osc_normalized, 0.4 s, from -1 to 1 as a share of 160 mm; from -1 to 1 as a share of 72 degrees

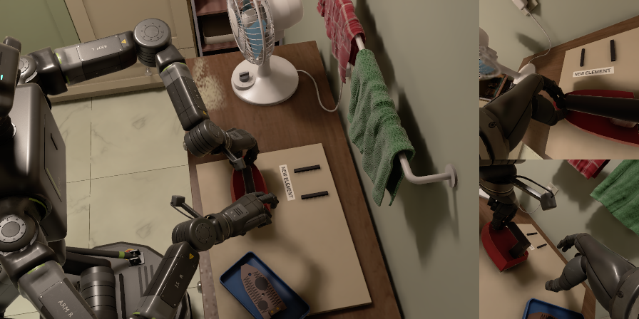R 511 -170 158, 34 18 -92, 82 43 38, 80, tips 15 -1 125, 24 94 125, 6 94 125, -10 40 66, -22 39 59. L 519 47 75, -1 1 -100, -84 -55 0, 20, tips 16 -29 124, 23 -65 125, 6 -64 124, -9 -40 61, -21 -40 55. Camera 422 -836 1343, 6 58 -82, 98 -19 -6

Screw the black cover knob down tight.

[-0.001, 0.002, 0.001, 0.000, 0.000, 0.000, -0.66, 0.000, 0.000, 0.000, 0.000, 0.000, 0.000, 0.000, 0.000, 0.000, 0.000, 0.000, 0.000, 0.000, 0.000, 0.000, 0.000, 0.001, -0.007, -0.002, 0.003, -0.640, 0.89, 0.000, 0.000, 0.000, 0.000, 0.000, 0.000, 0.000, 0.000, 0.000, 0.001, -0.006, -0.008, -0.001, -0.003, -0.008]
